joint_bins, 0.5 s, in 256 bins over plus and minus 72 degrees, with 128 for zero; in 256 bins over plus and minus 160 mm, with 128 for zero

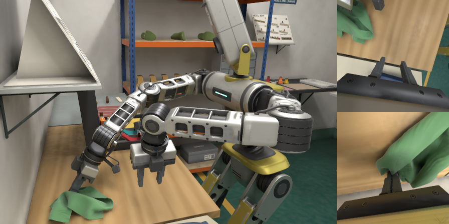R joints 87 -8 -114 38 -102 55 -118, 663 8 17, 53 -4 -85, 8 100 0, 2. L joints 100 51 -99 94 -70 79 -55, 471 198 123, -3 -29 -96, -99 10 0, 43. Torso joints 341. Base. Camera 710 824 531, -40 -87 -30, -91 41 2

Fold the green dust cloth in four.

133 130 130 133 131 135 132 6 128 128 128 128 128 128 128 99 128 128 128 128
